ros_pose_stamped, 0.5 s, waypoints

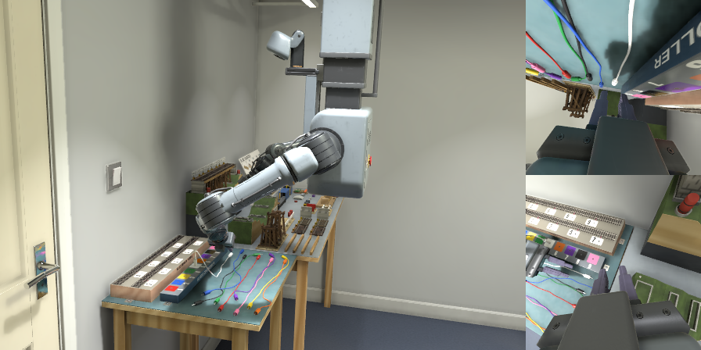R 471 -329 195, 55 33 -77, 51 -86 0, 22. L 438 -149 58, 3 -79 -61, 100 3 0, 22. Base. Camera -160 1652 735, 24 -95 -20, -97 -25 3
right_pose: {position: {x: 0.4714, y: -0.3288, z: 0.1947}, orientation: {x: -0.907, y: -0.245, z: -0.330, w: 0.091}}
right_gripper: {position: 0.0224}
left_pose: {position: {x: 0.4383, y: -0.1493, z: 0.0582}, orientation: {x: 0.626, y: 0.645, z: -0.304, w: 0.316}}
left_gripper: {position: 0.0221}
base: {forward: 0.0000, left: 0.0000, turn_left: 0.000}

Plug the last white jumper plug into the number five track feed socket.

right_pose: {position: {x: 0.4715, y: -0.3289, z: 0.1947}, orientation: {x: -0.907, y: -0.246, z: -0.330, w: 0.091}}
left_pose: {position: {x: 0.4419, y: -0.1957, z: 0.0233}, orientation: {x: 0.631, y: 0.639, z: -0.308, w: 0.313}}
left_gripper: {position: 0.0171}
base: {forward: -0.0001, left: 0.0002, turn_left: 0.000}
